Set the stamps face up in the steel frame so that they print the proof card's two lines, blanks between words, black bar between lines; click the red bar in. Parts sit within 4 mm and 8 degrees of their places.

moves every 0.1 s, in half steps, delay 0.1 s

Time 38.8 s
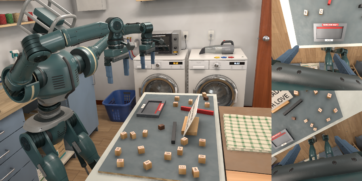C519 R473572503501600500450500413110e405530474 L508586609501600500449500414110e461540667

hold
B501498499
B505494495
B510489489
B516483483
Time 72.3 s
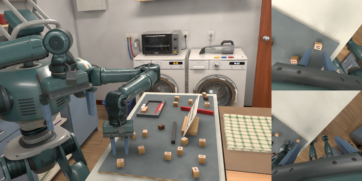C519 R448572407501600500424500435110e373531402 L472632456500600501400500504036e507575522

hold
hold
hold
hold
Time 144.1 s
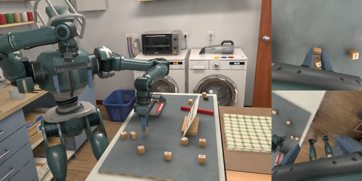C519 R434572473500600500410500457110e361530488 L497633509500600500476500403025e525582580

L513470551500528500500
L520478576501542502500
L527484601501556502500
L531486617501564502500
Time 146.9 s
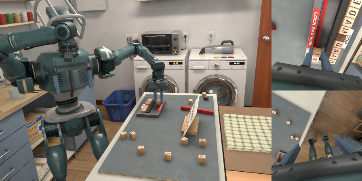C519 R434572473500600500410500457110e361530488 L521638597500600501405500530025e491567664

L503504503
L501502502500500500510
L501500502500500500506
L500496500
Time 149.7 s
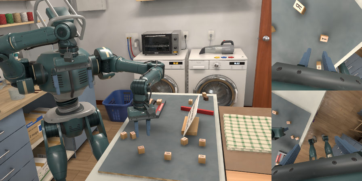C519 R434572473500600500410500457110e361530488 L493630483500600501402500483036e516580558

L492504456497496499500
L499502479
L502500493
L499500498500500500500
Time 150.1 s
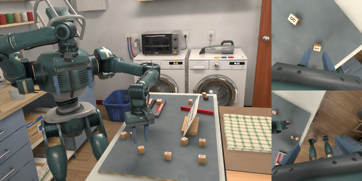C519 R434572473500600500410500457110e361530488 L491631476500600500402500480036e509581549

hold
hold
L499518503
L498536505
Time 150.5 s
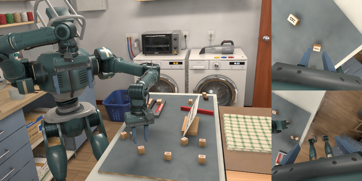C519 R434572473500600500410500457110e361531488 L491631475500600500402500480036e509581549

L498542505e501510504
L500532500e499508503
L500520500e498508501
L500512500500498500483e500504500
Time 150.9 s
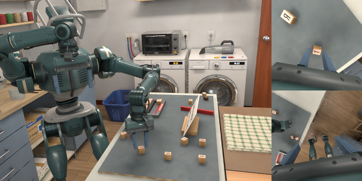C519 R434572473500600500410500457110e361530488 L491639476500600500402500480036e509583549

Le500504500
L500500500500500500500
hold
L500498500
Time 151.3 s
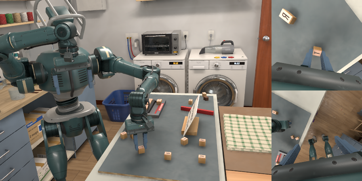C519 R434572473500600500410500457110e361530488 L491640476500600500402500479025e509584549

L500476500500500500493
L501452502500498500504
L502448512500492500500
L505458526500482500500
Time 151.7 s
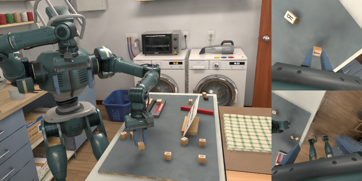C519 R434572473500600500410500457110e361530488 L491633476500600500402500478025e509582549

L513472553500466500500e534488545
L518478577500448500500e547486568
Re500502500 L524486602501432502500
L528490620503420501500
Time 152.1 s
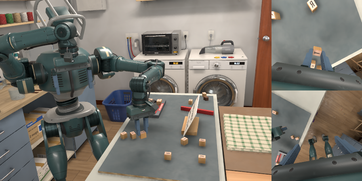C519 R434573473501600500410500457110e361530488 L494628489501600499413500451025e516579558

L531490627503414501500
L530496632503414501500
L530496630503414501500
L530496630503412501500
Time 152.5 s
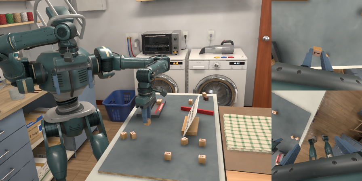C519 R434572473500600500410500457110e361530488 L500626512500600499449499414025e526578583

L530500630502412499500
L530502632502412499500
L532504629503414501500
L532506629503412501500
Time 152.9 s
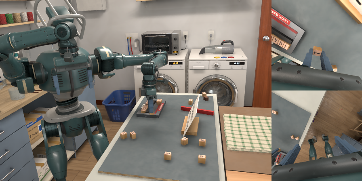C519 R434572473501600500410500457110e361530488 L507626542500600499517499401025e526576611

L532510629503412501500
L530512630502414499500
L529512624502416499500e417476625
L529510615502422499500e414484605
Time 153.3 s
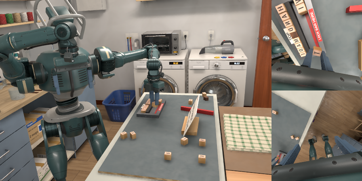C519 R434572473501600500410500457110e361530488 L513629568500600500571500430025e515571641

L523510596500434500500
L516508571500452500500
L510506543502470499500
L506502521502486499500
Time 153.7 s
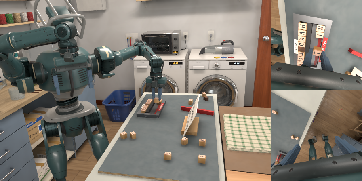C519 R434572473501600500410500457110e361530488 L518630587500600499594500467025e499568658

L503502507
hold
L500500500500500500500
hold
L501500502
L504506509
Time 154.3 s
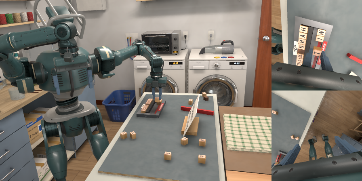C519 R434572473500600500410500457110e361530488 L518631588500600500595500470025e497567660

L506514517
L506524515498500501500
L504528509
L500530506
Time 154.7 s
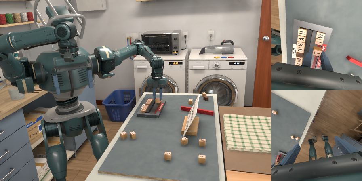C519 R434572473501600500410500457110e361530488 L519633591500600500595500470025e495567661

L501524504
L501516504
L503508503
L503504503
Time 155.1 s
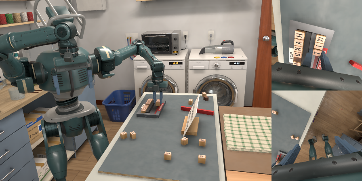C519 R434572473501600500410500457110e361530488 L520639592499600499595500470025e495566661

L501502502500500500510
L501502502502500499506
hold
L500500500500500500500
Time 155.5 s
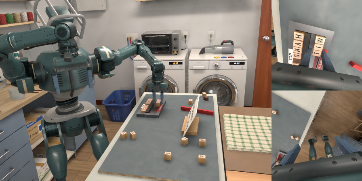C519 R434572473500600500410500457110e361530488 L520639592500600499595500470033e495566661

L500496500
L500478500
L499460498e491504505
L494464489500502500500e500508500
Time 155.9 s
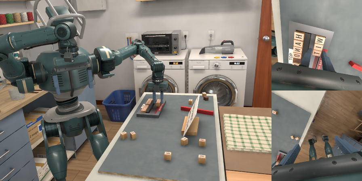C519 R434572473500600500410500457110e361530488 L520638592500600499595500470031e494566661

L489480476500506500505
L482486453500512500500
L473486433500518500500
L462486412500526500500
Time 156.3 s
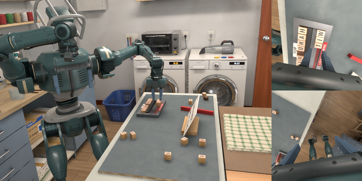C519 R434572473501600500410500457110e361530488 L518632589500600499595500468031e497567660

L457486397500530500500
L454490389501530502500
L451492388501530502500
L452494390500532500500
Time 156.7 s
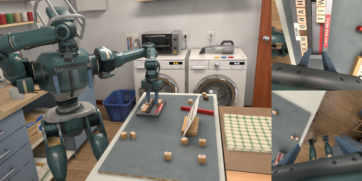C519 R434572473500600500410500457110e361530488 L509629567500600500586500448036e514571642

L454496389500532500500
L454500389500530500500
L452504390500530500500e528520363
L451508388498532501500e513514365
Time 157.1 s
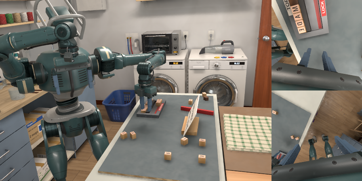C519 R434572473500600500410500457110e361530488 L499628544500600501572501431036e526577614

L454510389497532499500e499512366
L455512391497530499500e489512374
L457510398498528501500
L464510417498524501500
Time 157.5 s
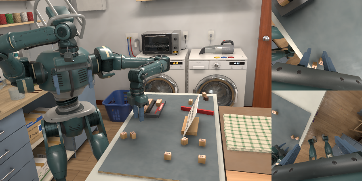C519 R434572473500600500410500457110e361530488 L489630521500600500555500416036e526580586

L474508437498518501500
L484506463500510500500
L493502481
L498500494
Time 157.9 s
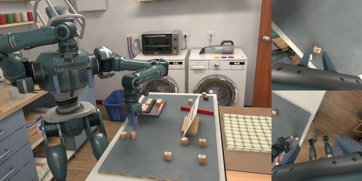C519 R434572473500600500410500457110e361530488 L483631507500600501543501410036e522581572

L500500500497500499500
L500500500
hold
L500504500
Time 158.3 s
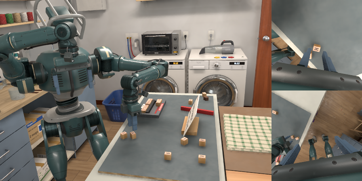C519 R434572473500600500410500457110e361530488 L483631507500600500543500410036e522581571

L501518502
L501534502
L501540502
L500534500
